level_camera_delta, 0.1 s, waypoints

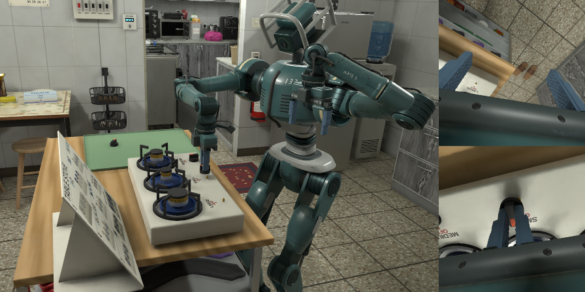R -28 522 1201, 0 100 1, 33 1 -94, 11. L 277 335 1099, 0 100 0, 62 -1 -79, 110. Base. Camera 632, 1 35 94, 100 -4 0

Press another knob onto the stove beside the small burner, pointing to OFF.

R505500494500500500489 L499500500501499500500 B500499500
